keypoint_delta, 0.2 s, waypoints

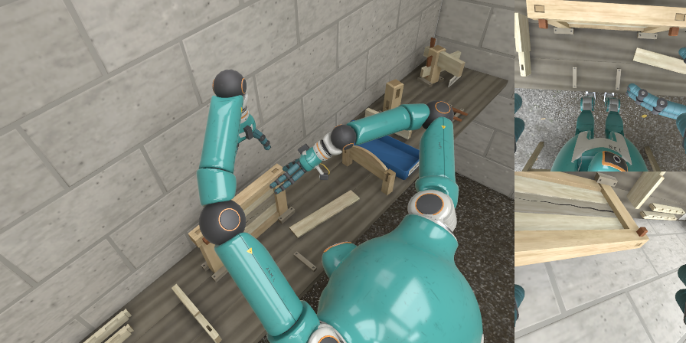R -44 847 777, -82 57 -4, -22 -39 -90, 126, tips 0 -75 146, 12 74 147, -12 74 147. L -124 667 685, 0 100 0, 73 0 68, 126, tips 0 75 145, 12 -74 147, -12 -74 147. Base. Camera 1219, -10 72 69, 99 14 0

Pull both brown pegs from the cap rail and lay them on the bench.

R498500503504499490506515517t500512500i500488500m500488500 L495508498481500499521500502t500488500i500512500m500512500
